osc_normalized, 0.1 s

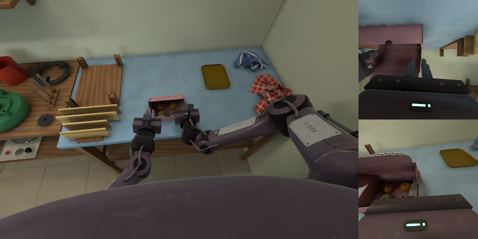R 571 -80 73, 94 0 -35, 0 -100 -1, 1. L 523 82 101, 92 -6 -40, 10 99 8, 16. Base. Camera 121 -7 718, 49 -5 -87, -11 -99 0

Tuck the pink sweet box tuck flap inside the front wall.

[0.000, 0.000, 0.000, 0.000, 0.000, 0.000, 1.00, -0.049, -0.007, 0.064, 0.118, 0.058, -0.111, 0.38, 0.000, 0.000, 0.000]
